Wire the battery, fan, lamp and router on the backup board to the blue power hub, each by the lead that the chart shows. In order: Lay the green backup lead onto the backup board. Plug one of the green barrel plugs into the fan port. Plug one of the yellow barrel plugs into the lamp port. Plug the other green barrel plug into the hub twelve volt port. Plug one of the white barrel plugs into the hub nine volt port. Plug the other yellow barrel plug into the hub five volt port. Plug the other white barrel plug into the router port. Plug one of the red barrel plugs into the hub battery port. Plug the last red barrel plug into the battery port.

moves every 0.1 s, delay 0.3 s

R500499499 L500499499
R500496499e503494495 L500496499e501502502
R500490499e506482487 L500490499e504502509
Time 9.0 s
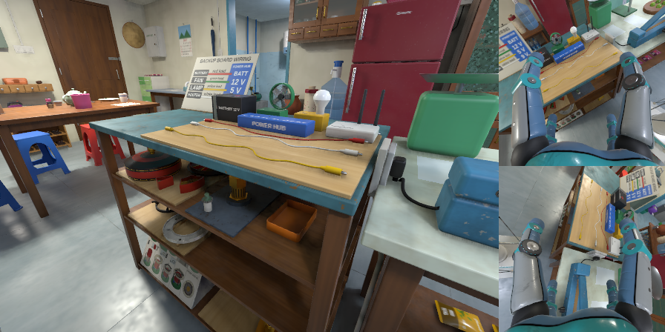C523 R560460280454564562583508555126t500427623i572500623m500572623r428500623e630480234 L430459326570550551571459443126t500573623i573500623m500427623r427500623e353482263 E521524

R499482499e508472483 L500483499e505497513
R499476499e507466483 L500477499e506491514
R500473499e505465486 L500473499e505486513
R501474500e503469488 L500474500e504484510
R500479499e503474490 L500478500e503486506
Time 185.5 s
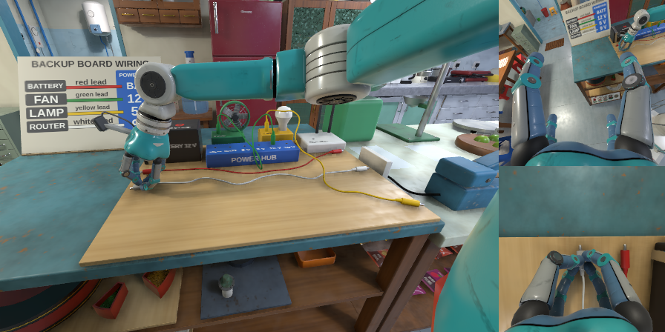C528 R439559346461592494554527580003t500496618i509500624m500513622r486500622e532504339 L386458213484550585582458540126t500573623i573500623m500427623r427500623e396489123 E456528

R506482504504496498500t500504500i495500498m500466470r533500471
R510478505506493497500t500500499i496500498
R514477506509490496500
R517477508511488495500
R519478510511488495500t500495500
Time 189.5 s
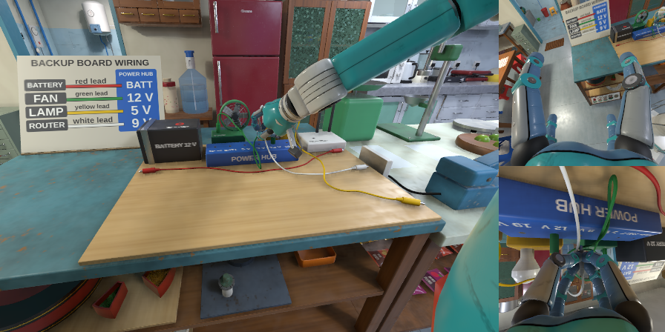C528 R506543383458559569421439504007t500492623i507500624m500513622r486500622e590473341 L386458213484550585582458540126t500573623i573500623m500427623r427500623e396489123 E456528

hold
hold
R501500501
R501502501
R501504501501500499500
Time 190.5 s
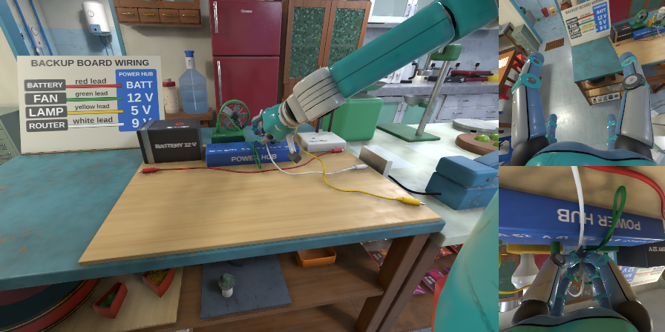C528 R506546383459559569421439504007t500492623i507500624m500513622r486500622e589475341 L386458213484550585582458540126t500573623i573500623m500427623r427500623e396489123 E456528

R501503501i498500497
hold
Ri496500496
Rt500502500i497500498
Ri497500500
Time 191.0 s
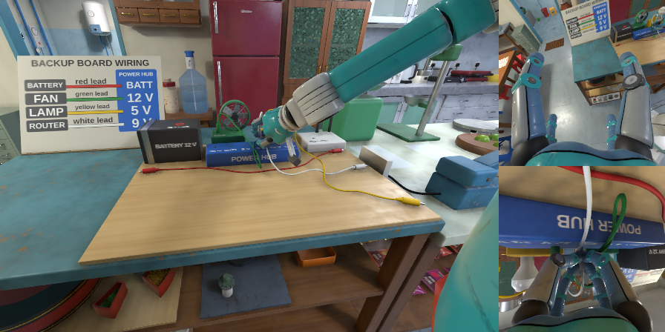C528 R506547383458558570421439504007t500493623i508500623m500513622r487500622e589476342 L386458213484550585582458540126t500573623i573500623m500427623r427500623e396489123 E456528

hold
Ri497500500
Rt500504498
R501503500500500499500t500505497
R500506500500500498500t500506496
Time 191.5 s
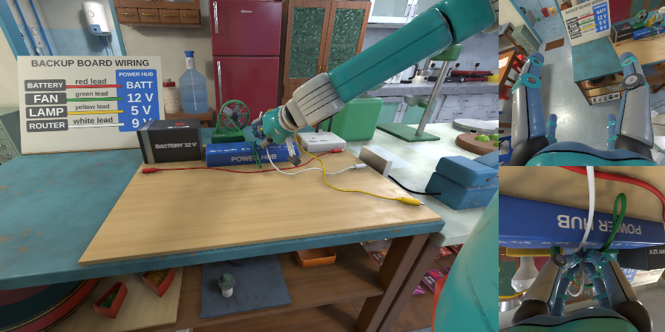C528 R506547383458558570421439504007t500493623i508500623m500513622r487500622e589477342 L386458213484550585582458540126t500573623i573500623m500427623r427500623e396489124 E456528

R500510500500500498500t500507496i496500498
R500512500500500498500t500503499i493500496
R501512500i491500494
Rt500501500i497500499
Rt500502499i496500498
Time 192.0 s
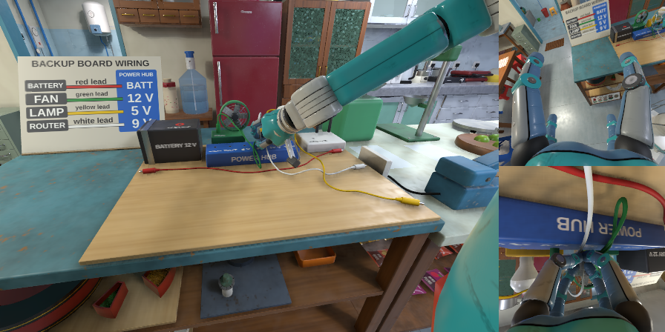C528 R505548383459558571420440502006t500494622i508500624m500513622r487500622e588478342 L386458213484550585582458540126t500573623i573500623m500427623r427500623e396489124 E456528

Rt500503498i494500497
R501506500t500505498i491500496
R501502500t500506497i489500494
R501499500i487500493
R500497500t500507497i485500492
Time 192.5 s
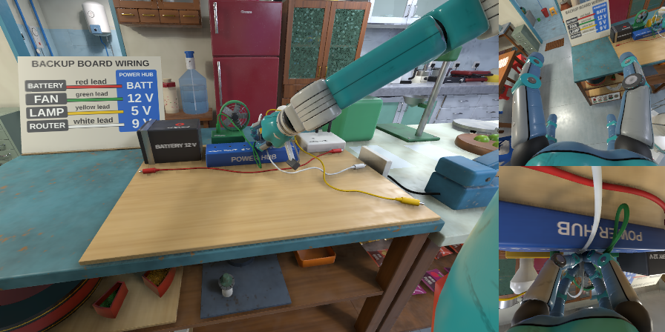C528 R505549383459558571420441502006t500494623i508500623m500513622r487500622e588479342 L386458213484550585582458540126t500573623i573500623m500427623r427500623e396489124 E456528

Rt500501500i498500499
R500497501i496500498
Rt500501499
R500497500t500503497i497500498
Rt500504496
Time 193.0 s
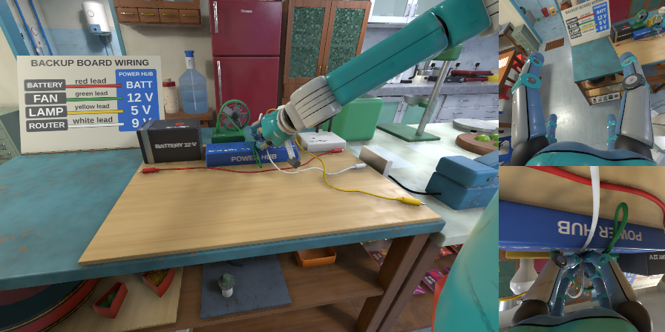C528 R506549383460559570419441503006t500494623i508500624m500513622r487500622e588478342 L386458213484550585582458540126t500573623i573500623m500427623r427500623e396489123 E456528

Rt500492500i506500500m500483491r518500491
Rt500484501i514500500m500511502r490500502
R501497500t500483501i515500500m500514502r486500502
Rm500516501r485500501
Rt500491501m500511501
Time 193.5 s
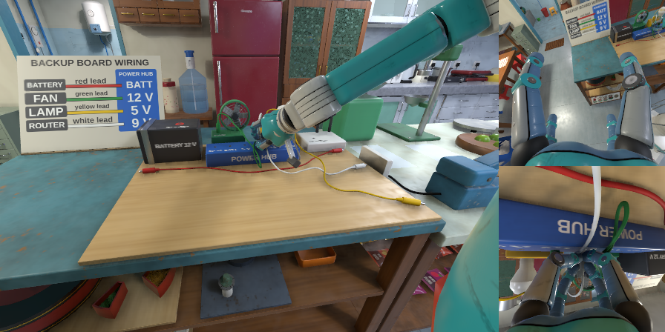C528 R506549383460559570419441503009t500491622i510500623m500513622r486500622e588478342 L386458213484550585582458540126t500573623i573500623m500427623r427500623e396489123 E456528

R501501499t500493502m500502500
Rt500493502i503500500m500497500r498500500
R502501499t500493502
R502501499t500493502i503500500r501500500
R503500497t500493503i502500501r502500501
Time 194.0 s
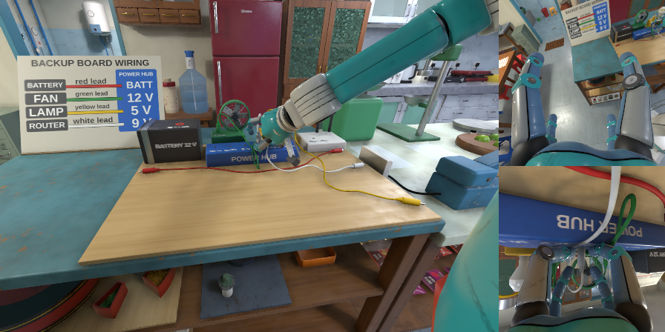C528 R505548383460558570419441503035t500479622i522500623m500527623r472500623e588477342 L386458213484550585582458540126t500573623i573500623m500427623r427500623e396489123 E456528

R504500496i500500501
R505499493t500494502i499500500r503500500
R506499489
R508497485
R510495482e505492497
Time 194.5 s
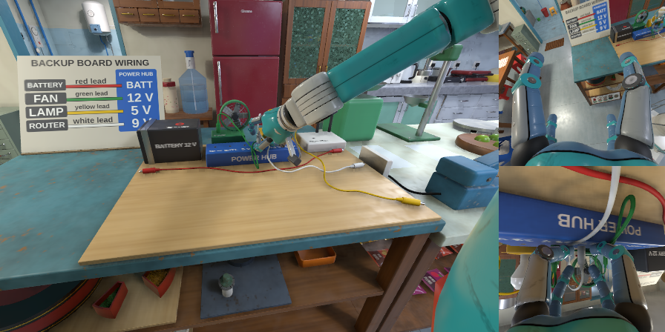C528 R506547383460558570419441503035t500475624i525500624m500524623r474500624e589477342 L386458213484550585582458540126t500573623i573500623m500427623r427500623e396489123 E456528

R511493480t500499500
R511491479t500502499
R510493483t500504499
R506494489t500504499
R503496495
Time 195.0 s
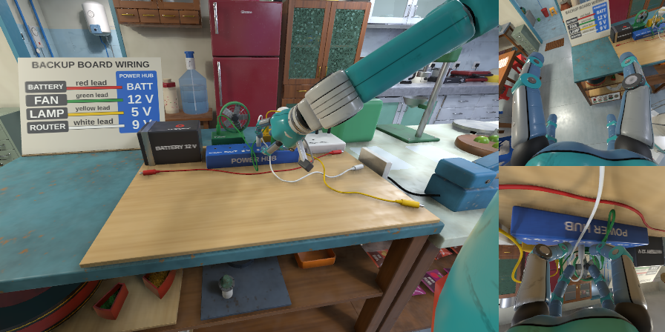C528 R511546374460559570419441503039t500471624i524500623m500524623r476500623e592474340 L386459213484550585582458540126t500573623i573500623m500427623r427500623e396490123 E456528

R501498498
Rt500501500
hold
hold
R503499498499500499500
R506499496497499497500
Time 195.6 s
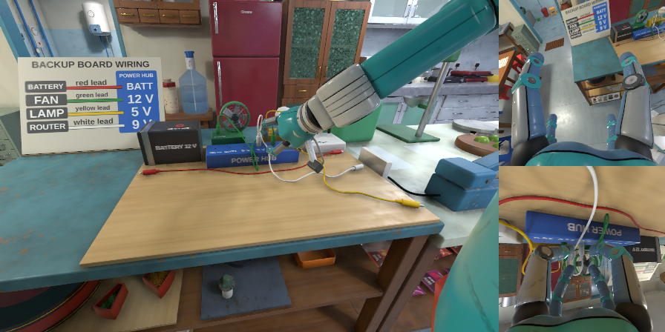C528 R513544370460559570419441503035t500476623i524500623m500524623r476500623e595472339 L386459213484550585582458540126t500573623i573500623m500427623r427500623e396490123 E456528

R512498493495497494500
R517498491494495492500
R521498488492493490500
R524499486490493488500
R525499486489493488500
R525499486489492488500
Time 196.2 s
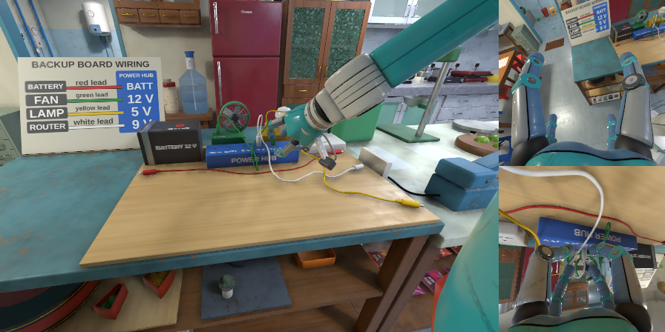C528 R518544367462566564414448503034t500476623i524500623m500524623r476500623e598467336 L386459213484550585582458540126t500573623i573500623m500427623r427500623e396490123 E456528

R525500485490492487500
R525500486490493487500
R525501486489493487500
R524501486489492487500
R525502486490492487500
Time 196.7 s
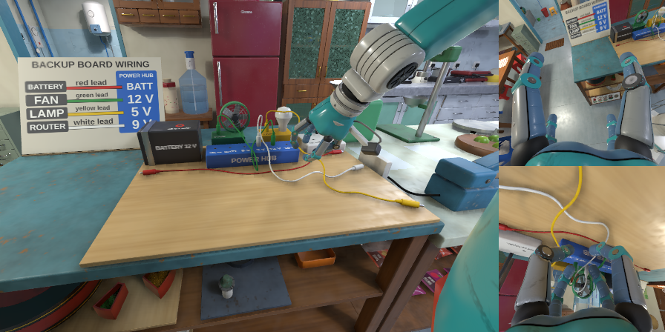C528 R531545359472585545405470498034t500476623i524500623m500524623r476500623e604456329 L386459213484550585582458540126t500573623i573500623m500427623r427500623e396490123 E456528

R525502486490493487500
R525503485489493487500
R525503486489492488500
R525504485489492488500
R525504485490492487500
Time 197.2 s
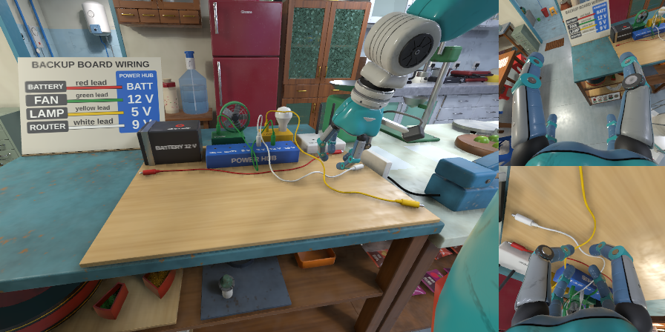C528 R545547350489596524401492488034t500476623i524500623m500524623r476500623e608451325 L386459213484550585582458540126t500573623i573500623m500427623r427500623e396490123 E456528

R525504486490493487500
R524505486489493487500
R524505485489492487500
R524505485490492487500
R522505487491494489500
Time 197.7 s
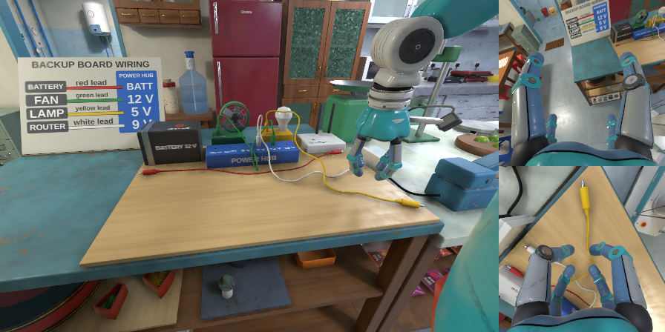C528 R560549342511599505404511473034t500476623i524500623m500524623r476500623e608450324 L386459213484550585582458540126t500573623i573500623m500427623r427500623e396490123 E456528

R518504490493495491500
R513503492495496493500
R508501495497497495500
R503500498498499498500
hold
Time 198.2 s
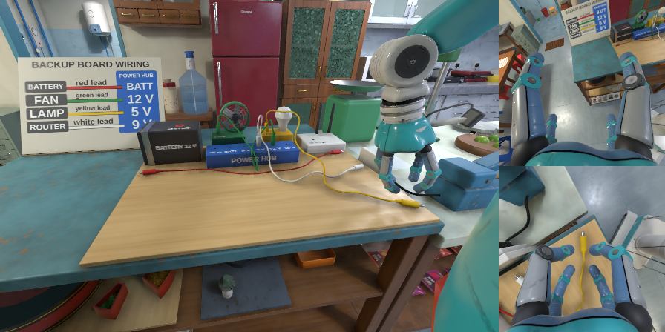C528 R572552334532594490413525458034t500476623i524500623m500524623r476500623e607453326 L386459213484550585582458540126t500573623i573500623m500427623r427500623e396490123 E456528

hold
hold
R502502499
R503506499
R505511499
R505514498
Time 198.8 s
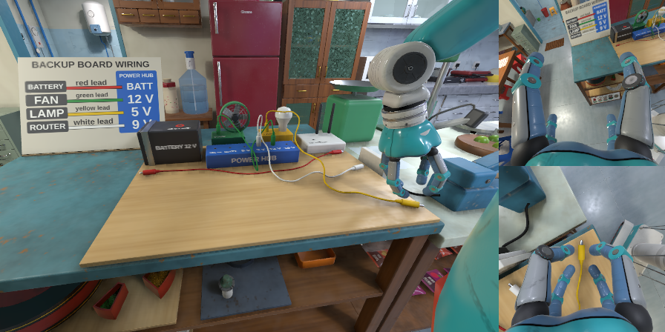C528 R574553333536592487415527455034t500476623i524500623m500524623r476500623e607454327 L386459213484550585582458540126t500573623i573500623m500427623r427500623e396490123 E456528

R504514498
R502511499
R500506500
R501503500
R501503500
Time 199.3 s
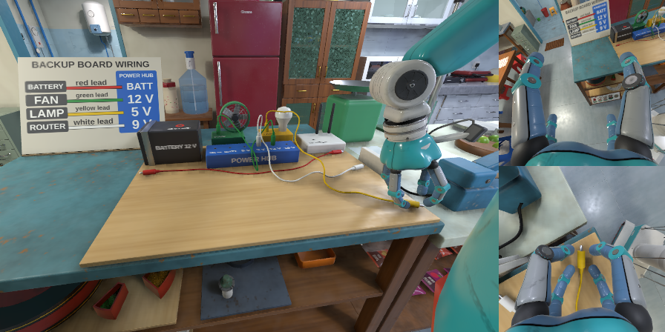C528 R576559332536592487415527455034t500476623i524500623m500524623r476500623e606457328 L386459213484550585582458540126t500573623i573500623m500427623r427500623e396490123 E456528

hold
Rm500503501
Rm500504502r497500502
Rt500505500i496500500m500499502r501500502
Rt500512500i488500500m500491501r509500501
Rt500512500m500490501r510500501
Rt500507500
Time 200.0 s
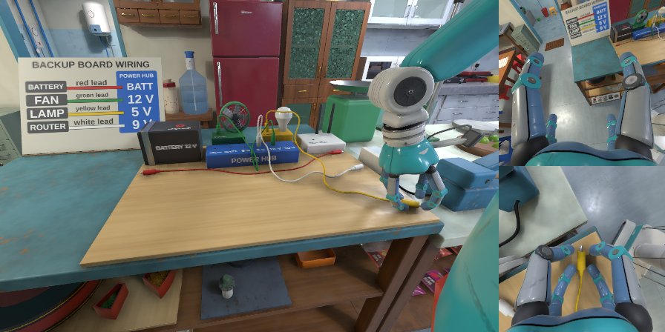C528 R576561333536593488415527455032t500476623i523500623m500521622r478500622e606458329 L386459213484550585582458540126t500573623i573500623m500427623r427500623e396490123 E456528

R502501499t500505496i492500494m500492495r508500495
Rt500514489i479500484m500477484r523500484
Rt500522481i469500472m500466470r534500470
Rt500522482i469500472m500466470r535500469
R501501500t500518487i473500479m500469474r533500473
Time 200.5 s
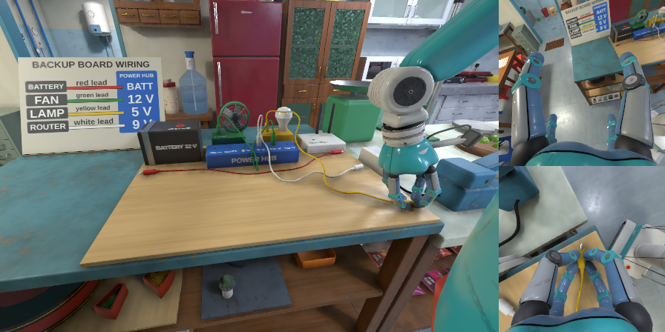C528 R576561333536593488415527455013t500488622i512500622m500515623r485500623e606458329 L386459213484550585582458540126t500573623i573500623m500427623r427500623e396490123 E456528

Rm500468472r533500472
Rt500514490i478500482
hold
hold
hold
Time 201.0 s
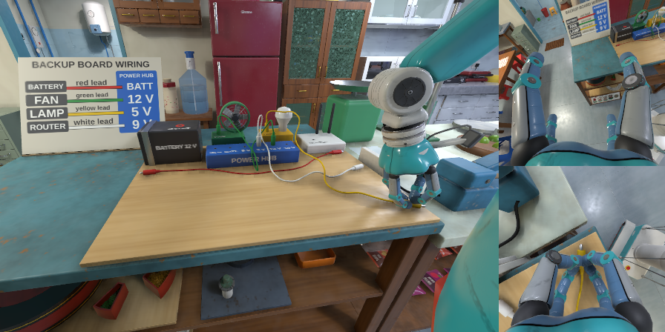C528 R576561332536592487415527455004t500495616i505500616m500513621r486500621e606458329 L386459213484550585582458540126t500573623i573500623m500427623r427500623e396490123 E456528

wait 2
Rt500502504i495500501
hold
Rt500501504
Rt500505502i495500500
Rt500509500i492500499
Rt500512498i492500499r533500471
hold
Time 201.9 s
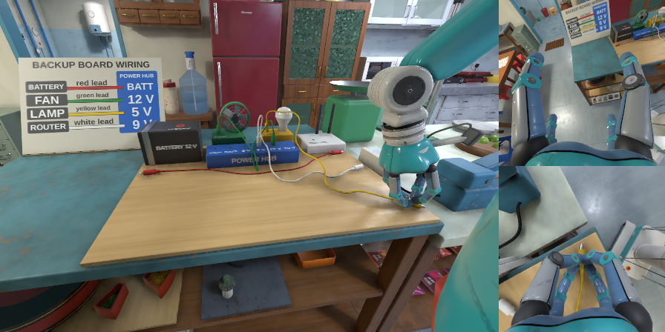C528 R576560333537592488415528455006t500493621i506500619m500513621r486500621e606458329 L386459213484550585582458540126t500573623i573500623m500427623r427500623e396490124 E456528

hold
hold
hold
R500506499
R500504499
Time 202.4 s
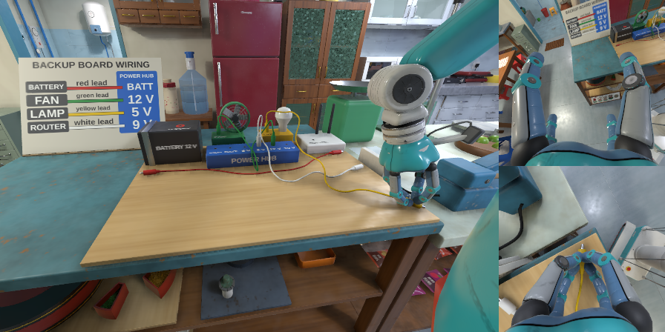C528 R577559333537592488415528455006t500494625i507500622m500513622r487500622e606457329 L386459213484550585582458540126t500573623i573500623m500427623r427500623e396490124 E456528

R499500499501501502500
R498495499
R493489499503503503500t500501497i498500500
R489484499506505504500t500497497
R483484499508508505500t500492498
R478486500510511505500t500498496
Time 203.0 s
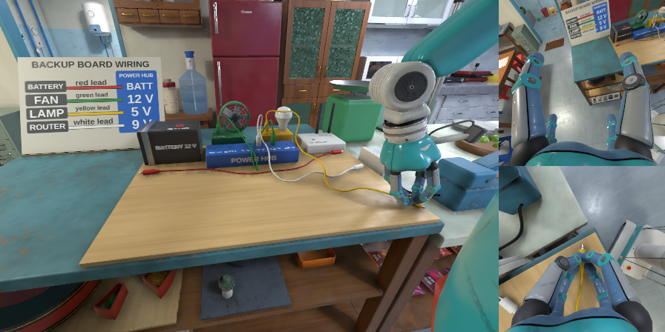C528 R576558332536592488415528456005t500495625i507500622m500514622r487500622e606456328 L386459213484550585582458540126t500573623i573500623m500427623r427500623e396490123 E456528

R475487501512512506500t500503499i495500498
R474488502513512506500i494500497
R473488503513513506500t500504501i492500496
R473489504513513506500
R473490506513513506500
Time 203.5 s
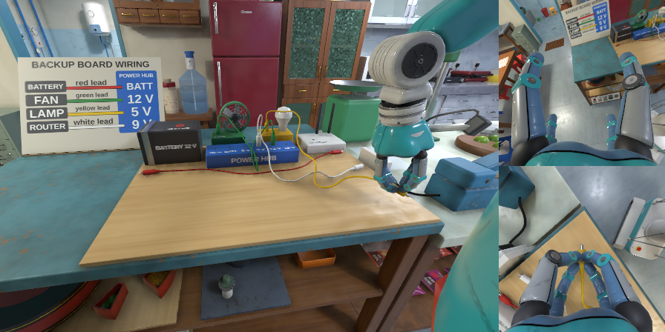C528 R566551333527596498407526475009t500490621i507500623m500513622r487500621e607453326 L386459213484550585582458540126t500573623i573500623m500427623r427500623e396490123 E456528

R473490508513512506500
R472491509512512506500
R472491510513513506500
R472492511513513506500e485520515
R472492512513513506500e483523515
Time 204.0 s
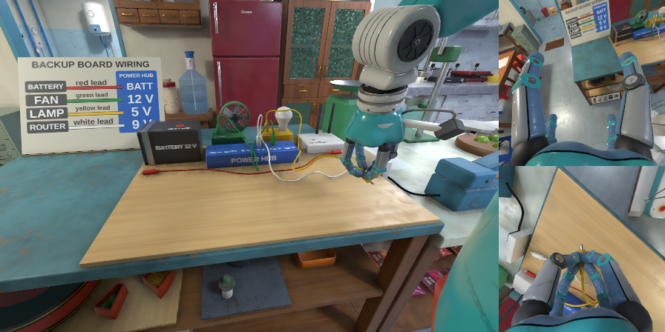C528 R551546336518597517402518504007t500492623i507500623m500513622r486500621e603456330 L386459213484550585582458540126t500573623i573500623m500427623r427500623e396490123 E456528

R473493514513513506500
R472493515513512506500
R470494516513512506500
R470495518513513506500
R471495520513513506500
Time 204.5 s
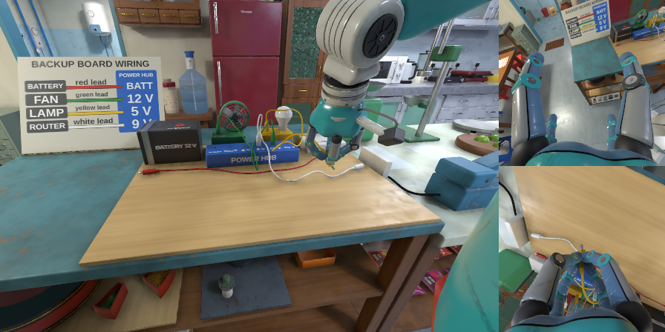C528 R535541343514592536405503530007t500492623i507500623m500513622r486500621e594466339 L386458213484550585582458540126t500573623i573500623m500427623r427500623e396490123 E456528

R471495521513512506500
R471495522513512506500
R470496523514512506500
R470497525514512506500
R470497526513512506500
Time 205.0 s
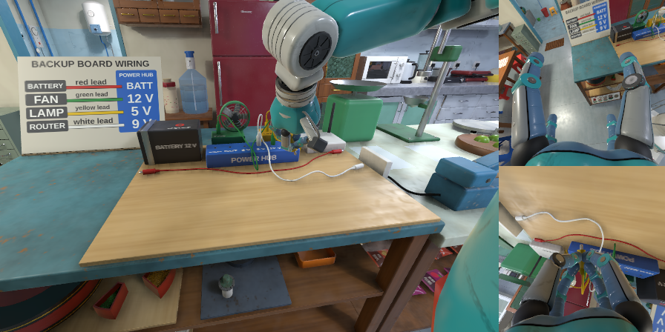C528 R519539354515583554415482550007t500492623i507500623m500513622r486500621e579477346 L386458213484550585582458540126t500573623i573500623m500427623r427500623e396489123 E456528

R470497528513513506500e464511502
R470498528513512506500e465508501
R472500527512511505500
R476502523510509505500
R483506517507506504500
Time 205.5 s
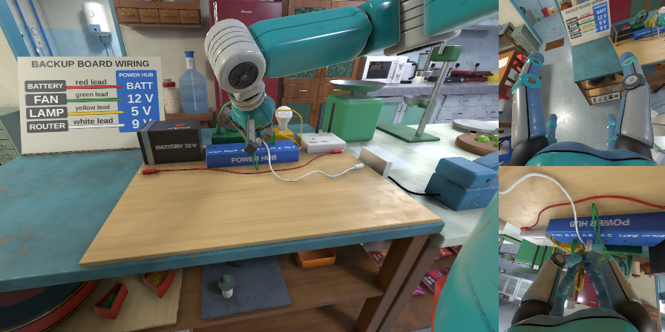C528 R502537369522569569432460562007t500492623i507500623m500513622r486500621e561486348 L386458213484550585582458540126t500573623i573500623m500427623r427500623e396490123 E456528

R490510511505504502500
R496512505
R499511501
R500508499
R501504499
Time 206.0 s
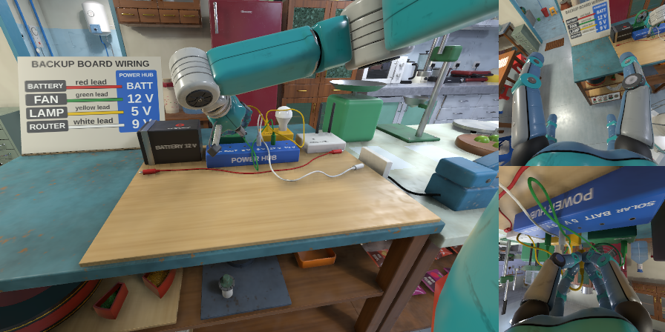C528 R491540380529559575446445564007t500492623i507500623m500513622r486500621e547491347 L386459213484550585582458540126t500573623i573500623m500427623r427500623e396490123 E456528

hold
hold
R500499500
hold
hold
